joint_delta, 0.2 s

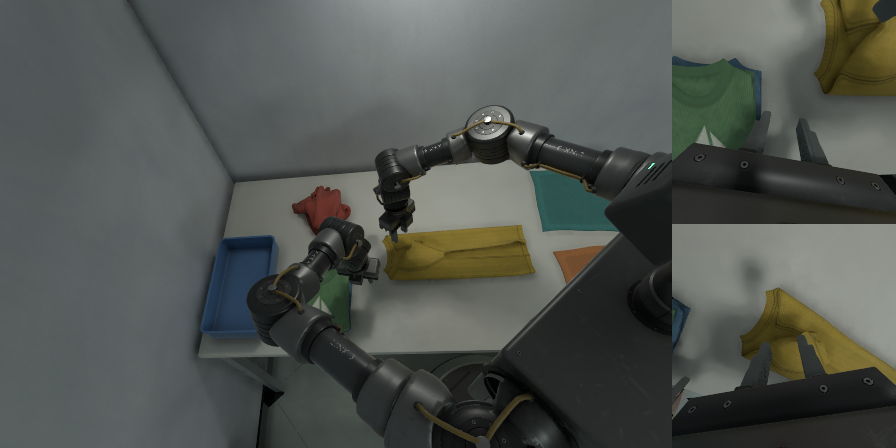R joints 81 1 -110 60 -71 7 -38, 560 -71 94, -9 -1 -100, 16 -99 -1, 37. L joints 79 18 -105 90 -64 -12 -72, 522 110 93, 7 -11 -99, -78 -63 2, 37. Torso joints 826. Base. Camera 123 345 1074, 51 -25 -83, -61 -78 -14

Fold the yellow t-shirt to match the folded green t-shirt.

R485479507428490514552500 L486483506500507478536500 B500500500
